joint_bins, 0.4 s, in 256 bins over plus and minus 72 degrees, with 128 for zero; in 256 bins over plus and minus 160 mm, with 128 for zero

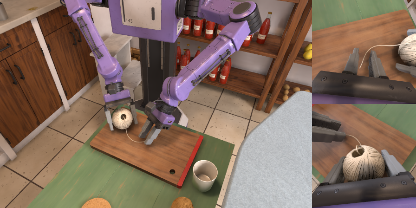R joints 116 -8 38 83 74 17 68, 595 107 43, 51 41 -76, 63 -78 0, 81. L joints 110 48 47 96 88 27 3, 627 210 40, 51 -35 -78, -58 -82 0, 27. Torso joints 673. Camera 1094 419 686, -68 -25 -69, -33 94 -1

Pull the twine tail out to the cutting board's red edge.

128 128 128 128 129 128 127 213 126 127 128 127 127 126 129 78 128
